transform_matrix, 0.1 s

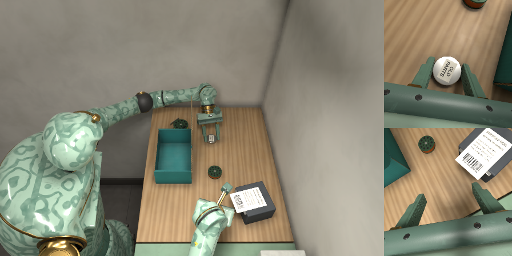R 584 -93 138, 26 53 -81, 89 -45 -1, 84. L 646 295 17, 4 -64 -77, -100 -7 0, 48. Base. Camera 439 -481 986, 10 66 -75, 99 -14 1
right matrix: 0.364 0.895 0.258 0.584 0.722 -0.447 0.528 -0.093 0.588 -0.006 -0.809 0.138; gripper: 0.084
left matrix: 0.054 -0.998 0.045 0.646 -0.769 -0.070 -0.636 0.295 0.637 0.000 -0.771 0.017; gripper: 0.048
base: 0.000 0.000 0.000

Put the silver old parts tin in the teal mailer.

left matrix: 0.054 -0.998 0.045 0.647 -0.769 -0.070 -0.635 0.294 0.637 0.000 -0.771 0.035; gripper: 0.039
